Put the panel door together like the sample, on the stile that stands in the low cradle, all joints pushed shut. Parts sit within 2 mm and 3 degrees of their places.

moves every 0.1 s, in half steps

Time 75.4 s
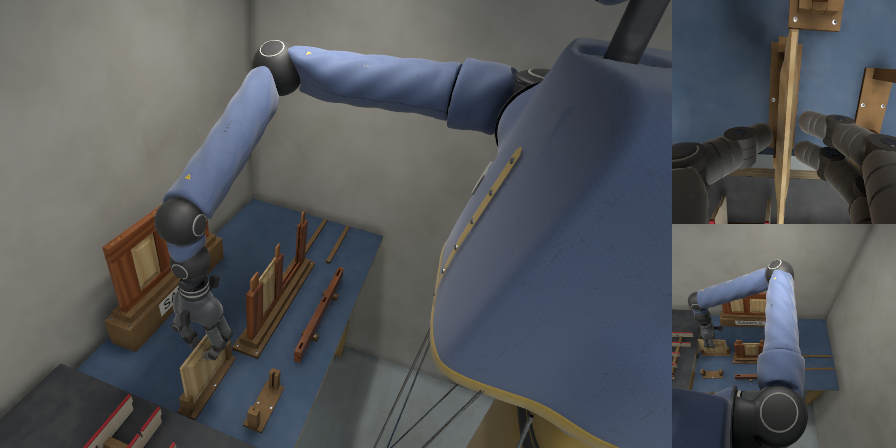C535 R442704403501600500594499466021t500478676i515522678m485521678e476564490

R501526497t500503501i500496500m500496500
R501512497t500504500i500495500m500495500
Rt500505500i500495500m500495500
Rt500505500i500496500m500499500
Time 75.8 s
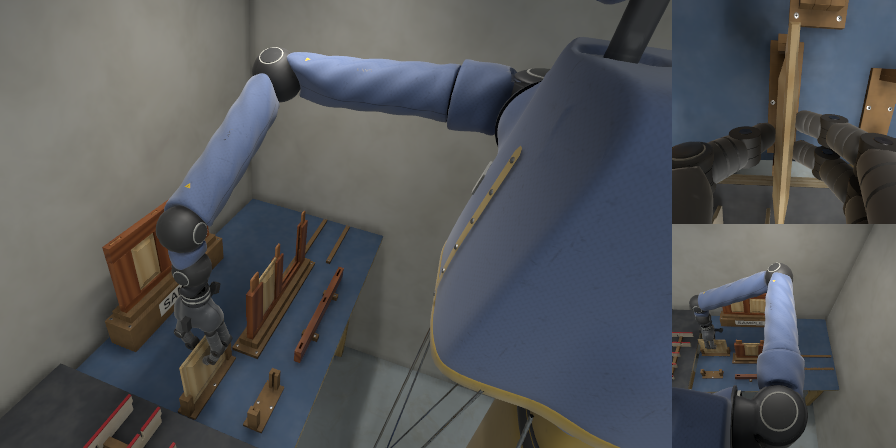C535 R442707403500600500594499466013t500482677i515518678m485517678e476567490

Rt500499500i500499500
Rt500508496i500494497m500492497
Rt500516492i500488495m500485494
Rt500522489i500484493m500482492
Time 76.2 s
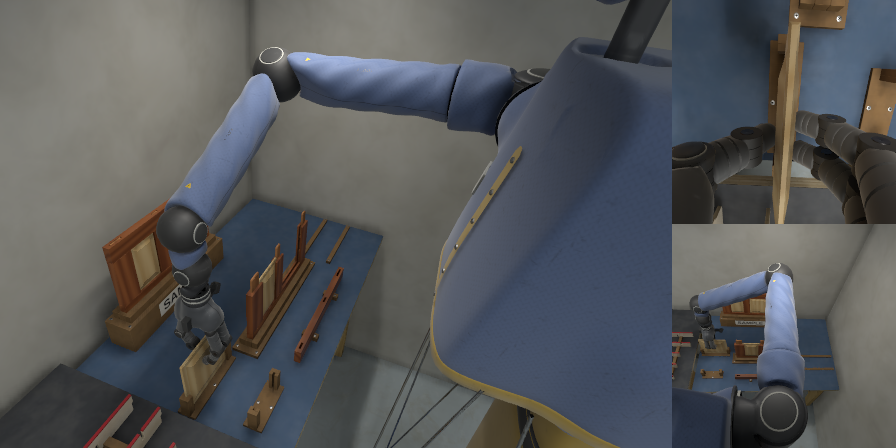C535 R442707403500600500594500466010t500483676i515516677m485516678e476567490

R502494499t500521490m500483493
hold
hold
hold
R501486497
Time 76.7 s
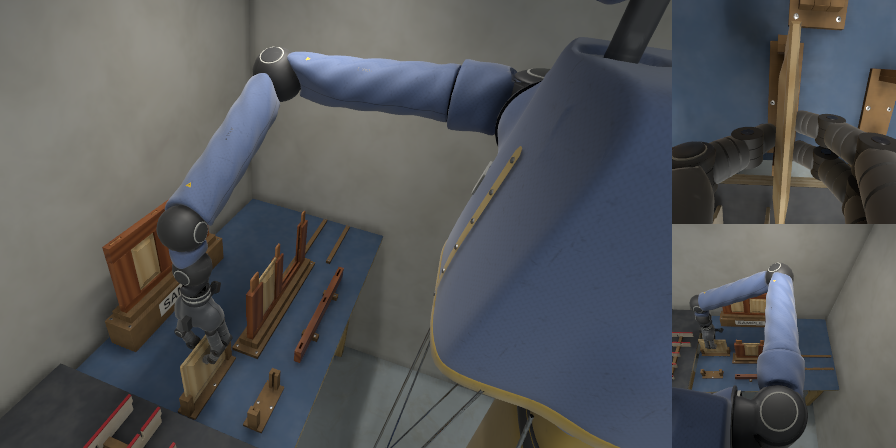C535 R442707403500600500594500466009t500484676i515516677m485515678e477567490

R501472497
R501448497
R501428497
R499412498506500500500
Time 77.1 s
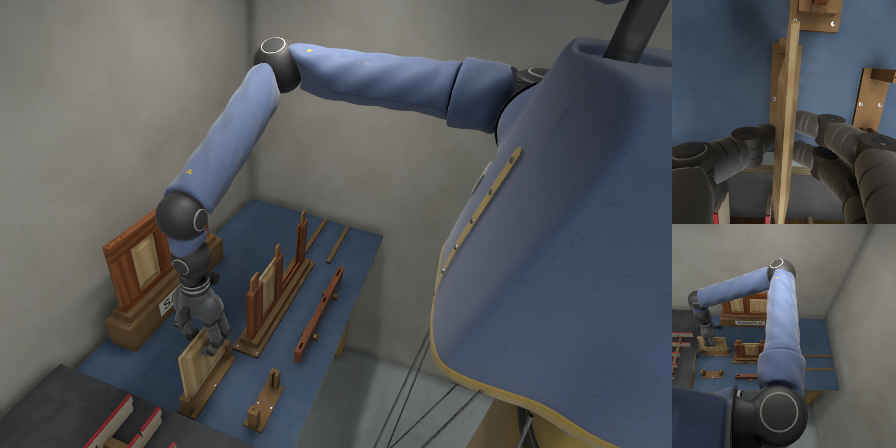C535 R442698403500600500594500466009t500484676i515516677m485515678e477561492

R499408503515498500500e487426473
R498404518533492502500e473408427
R498404538552490501500e465402389
R496408560561490502500e469408377
